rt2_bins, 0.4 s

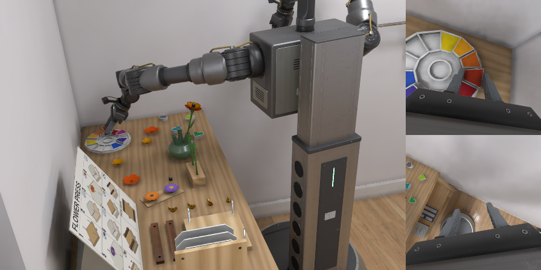R 467 -108 364, 37 10 -92, 48 -87 10, 59. L 578 681 36, 20 58 -79, 98 -17 12, 42. Base. Camera -1322 848 962, 84 -27 -47, -34 -94 -6

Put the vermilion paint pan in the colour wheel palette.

0 128 128 128 128 128 128 118 127 128 125 131 144 127 178 128 128 128
